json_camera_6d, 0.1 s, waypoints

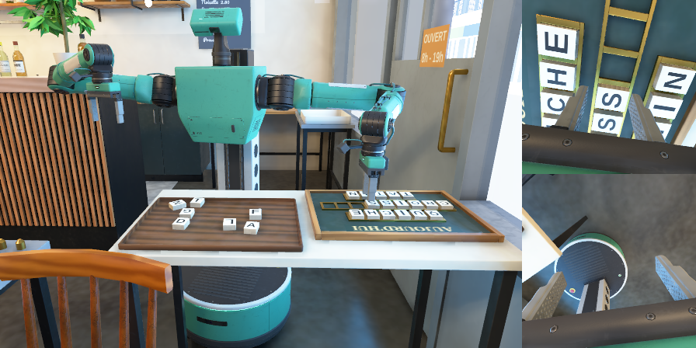R -532 -192 1213, 1 95 30, -90 -12 41, 110. L 322 58 1049, 0 96 29, 5 -29 96, 51. Base. Camera 429, -1 -95 -30
{"right": {"position": [-0.532, -0.192, 1.213], "rotation": [-0.432, 0.270, -0.860, -0.902, -0.122, 0.414], "gripper": 0.110}, "left": {"position": [0.322, 0.058, 1.049], "rotation": [-0.999, -0.009, 0.045, 0.045, -0.289, 0.956], "gripper": 0.051}, "base": [0.000, 0.000, 0.000]}

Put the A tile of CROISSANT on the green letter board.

{"right": {"position": [-0.533, -0.191, 1.213], "rotation": [-0.426, 0.276, -0.862, -0.905, -0.125, 0.407], "gripper": 0.110}, "left": {"position": [0.261, 0.058, 1.023], "rotation": [-0.999, -0.006, 0.036, 0.036, -0.288, 0.957], "gripper": 0.051}, "base": [0.000, 0.000, 0.000]}
